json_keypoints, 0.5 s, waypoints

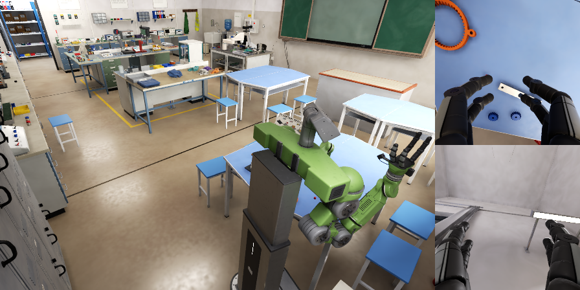R 326 -239 763, -8 -8 99, -99 -8 -9, 126, tips 18 -74 147, 18 74 147, -18 74 147, -18 -74 147. L 531 299 137, -1 0 -100, 86 51 -1, 51, tips 18 34 147, 18 -34 146, -18 -33 147, -18 33 146. Base. Camera -676 -690 1233, 33 79 -51, 92 -39 0
{"right": {"points": [335.8, -229.3, 643.8, 398.2, -233.7, 769.6, 253.1, -245.2, 756.3], "thumb": [18.4, -73.9, 146.6], "index": [18.4, 73.8, 146.7], "middle": [-18.4, 73.8, 146.7], "ring": [-18.4, -73.8, 146.7]}, "left": {"points": [531.8, 299.5, 257.1, 561.6, 317.4, 136.8, 500.2, 281.3, 137.3], "thumb": [18.2, 33.5, 146.8], "index": [18.4, -33.7, 146.5], "middle": [-18.4, -32.9, 146.6], "ring": [-18.4, 32.8, 146.5]}, "base": [0.0, 0.0, 0.000]}

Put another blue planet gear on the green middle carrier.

{"right": {"points": [335.7, -229.3, 643.8, 398.0, -233.7, 769.7, 253.0, -245.2, 756.3], "thumb": [18.4, -73.8, 146.7], "index": [18.4, 73.6, 146.7], "middle": [-18.4, 73.6, 146.7], "ring": [-18.4, -73.6, 146.7]}, "left": {"points": [578.8, 234.8, 228.8, 613.8, 229.7, 108.8, 543.5, 240.0, 108.9], "thumb": [18.2, 33.3, 147.1], "index": [18.4, -33.4, 146.4], "middle": [-18.4, -32.7, 146.6], "ring": [-18.4, 33.1, 146.5]}}
